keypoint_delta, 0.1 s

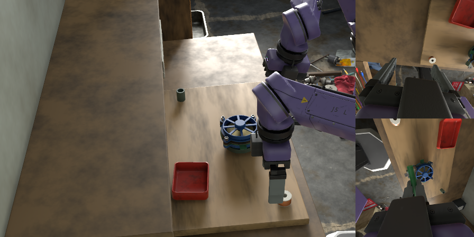R 183 763 1037, -22 97 10, -97 -21 -6, 11. L 140 776 764, 0 100 0, 2 0 100, 94. Base. Camera 982, -5 62 78, 100 7 0

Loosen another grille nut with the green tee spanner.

R495501503488498499510503501 L500500500 B500500500
